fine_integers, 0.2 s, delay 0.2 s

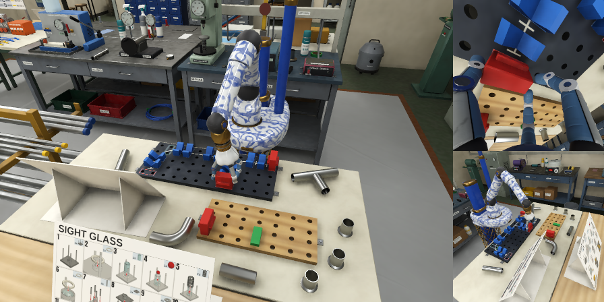R 502 33 71, -2 22 -97, 0 98 22, 68, tips 0 -84 145, 18 11 146, -18 10 146. Base. Camera 1297 224 818, -77 -21 -60, -25 97 -1
50217,3259,7070,21,-31070,-3495,6759,0,-8386,14506,1816,1067,14650,-1788,994,14607,0,0,0

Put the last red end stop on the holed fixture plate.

51616,3079,12319,-1207,-31097,-3412,6820,0,-8442,14590,1798,1070,14653,-1771,997,14611,2,11,0
